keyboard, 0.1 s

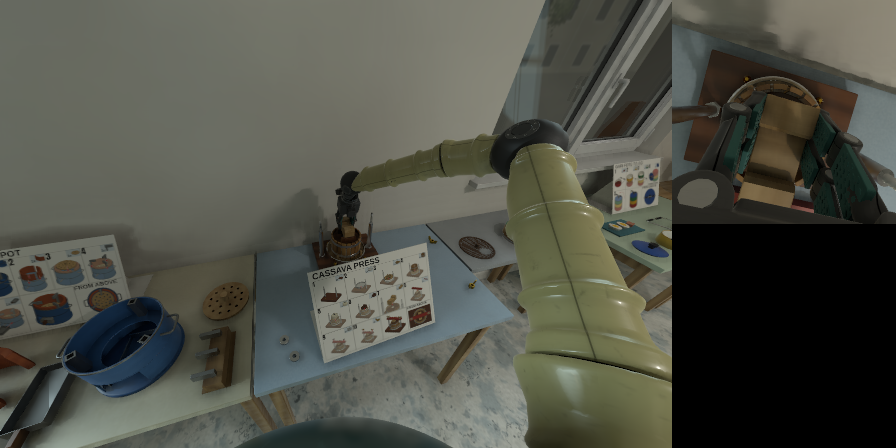R 40 582 797, -8 95 29, 97 0 26, 43. Base. Camera 779, 0 60 80, 100 0 0

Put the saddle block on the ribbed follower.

> f3 x10
